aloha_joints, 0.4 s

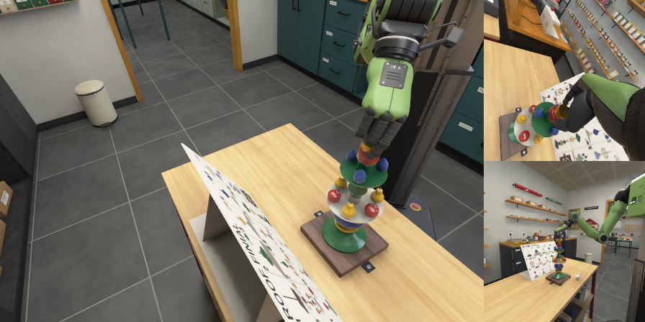R joints 19 6 110 -91 -3, 554 -210 1083, 1 -13 -99, 100 0 0, 22, tips 15 21 124, 15 73 125, 7 44 74, -10 40 66. Torso joints 890. Camera 975 -286 1403, -68 -28 -67, -31 95 -8
[0.334, 0.109, 1.916, -1.596, -0.049, 0.23, 0.015, 0.021, 0.124, 0.015, 0.073, 0.125, 0.007, 0.044, 0.074, -0.010, 0.040, 0.066, 0.890]

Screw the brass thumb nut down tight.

[0.306, 0.087, 1.941, -1.546, -0.340, 0.23, 0.015, 0.021, 0.125, 0.015, 0.072, 0.125, 0.007, 0.044, 0.075, -0.010, 0.040, 0.066, 0.890]
